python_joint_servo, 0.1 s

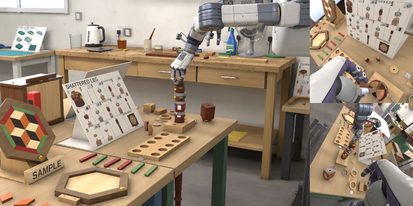R joints 43 98 -42 125 111 -54 -27, 400 -331 370, 0 0 -100, 62 78 0, 43, tips 15 7 124, 15 87 126, 6 44 74, -10 40 66, -22 39 59. L joints 89 14 -106 94 -117 82 -44, 547 -6 225, -4 -29 -96, -68 -69 24, 9, tips 15 -33 124, 24 -54 125, 6 -59 125, -10 -42 57, -22 -41 51. Torso joints 817. Base. Camera 378 1967 587, 14 -96 -23, -99 -14 0
right.servo_j([0.748, 1.707, -0.727, 2.184, 1.943, -0.939, -0.472])
right.gripper.move(0.043)
right.move_thumb(0.015, 0.007, 0.124)
right.move_index(0.015, 0.087, 0.126)
right.move_middle(0.006, 0.044, 0.074)
right.move_ring(-0.010, 0.040, 0.066)
right.move_little(-0.022, 0.039, 0.059)
left.servo_j([1.546, 0.238, -1.857, 1.641, -2.036, 1.431, -0.771])
left.gripper.move(0.009)
left.move_thumb(0.015, -0.033, 0.124)
left.move_index(0.024, -0.054, 0.125)
left.move_middle(0.006, -0.059, 0.125)
left.move_ring(-0.010, -0.042, 0.057)
left.move_little(-0.022, -0.041, 0.051)
torso.move(0.817)
base.move(0.000, 0.000, 0.000)

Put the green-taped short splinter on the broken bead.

right.servo_j([0.748, 1.706, -0.726, 2.185, 1.942, -0.940, -0.470])
right.move_thumb(0.015, 0.006, 0.124)
right.move_little(-0.021, 0.039, 0.059)
left.servo_j([1.544, 0.231, -1.858, 1.640, -2.046, 1.436, -0.748])
left.gripper.move(0.000)
left.move_thumb(0.015, -0.040, 0.122)
left.move_index(0.024, -0.053, 0.124)
left.move_middle(0.005, -0.052, 0.122)
left.move_ring(-0.010, -0.043, 0.057)
left.move_little(-0.021, -0.041, 0.052)
